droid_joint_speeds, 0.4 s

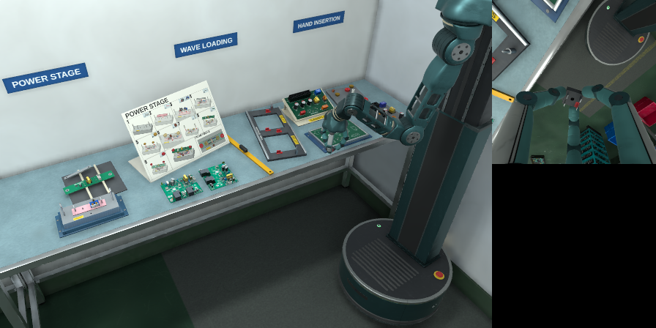R joints 29 6 121 -34 -100 -137, 348 -215 138, 0 0 -100, -7 100 0, 30, tips 0 -23 152, 21 12 152, -20 12 152. Torso joints 741. Base. Camera 1373 751 1145, -42 -66 -62, -84 54 -1

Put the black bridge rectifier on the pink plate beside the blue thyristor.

[0.00, 0.00, -0.01, 0.00, 0.00, 0.00, 0.89, 0.000, 0.000, 0.000, 0.000, 0.000, 0.000, 0.000, 0.000, 0.000, 0.000, 0.142, -0.002, -0.052]
